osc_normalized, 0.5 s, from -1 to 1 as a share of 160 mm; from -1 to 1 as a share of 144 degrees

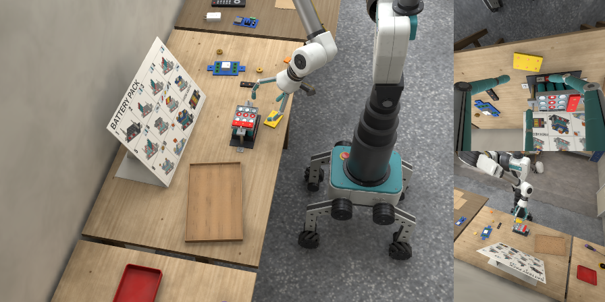R 408 130 882, 43 -13 -89, 63 75 19, 91, tips 0 -52 199, 45 26 200, -45 26 200. Base. Camera 269 1323 2176, 15 -60 -79, -98 -17 -6

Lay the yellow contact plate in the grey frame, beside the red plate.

[-0.015, -0.020, -0.047, 0.004, -0.012, -0.024, -0.04, 0.000, 0.000, 0.000, 0.000, 0.000, 0.000, 0.000, 0.000, 0.000, 0.000, 0.000, 0.000]
